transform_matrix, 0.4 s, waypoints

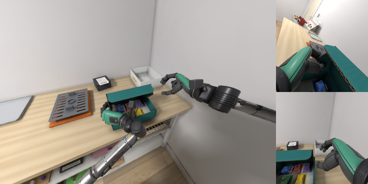R 501 -175 227, 47 55 -69, 87 -18 46, 42, tips 15 18 124, 23 75 125, 6 76 125, -10 40 66, -22 39 59. L 513 104 121, 95 21 -23, 19 -98 -9, 0, tips 21 -42 123, 23 -54 126, 5 -52 124, -10 -43 56, -22 -42 51. Base. Head -6 30. Camera 149 -10 479, 79 -9 -61, -10 -99 1
right matrix: -0.129 0.871 0.475 0.501 0.819 -0.177 0.546 -0.175 0.560 0.459 -0.690 0.227; gripper: 0.042; thumb: 0.015 0.018 0.124; index: 0.023 0.075 0.125; middle: 0.006 0.076 0.125; ring: -0.010 0.040 0.066; little: -0.022 0.039 0.059
left matrix: 0.245 0.191 0.951 0.513 -0.041 -0.977 0.207 0.104 0.969 -0.090 -0.231 0.121; gripper: 0.000; thumb: 0.021 -0.042 0.123; index: 0.023 -0.054 0.126; middle: 0.005 -0.052 0.124; ring: -0.010 -0.043 0.056; little: -0.022 -0.042 0.051
base: 0.000 0.000 0.000
head: -0.102 0.523

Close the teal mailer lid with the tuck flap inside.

right matrix: -0.234 0.883 0.407 0.510 0.920 0.066 0.386 -0.099 0.314 0.465 -0.828 0.237; gripper: 0.043; index: 0.024 0.076 0.125; little: -0.021 0.039 0.059
left matrix: 0.247 0.190 0.950 0.514 -0.038 -0.978 0.205 0.105 0.968 -0.086 -0.234 0.120; thumb: 0.019 -0.071 0.107; index: 0.021 -0.041 0.120; middle: 0.005 -0.036 0.115; little: -0.021 -0.041 0.051
head: -0.101 0.523
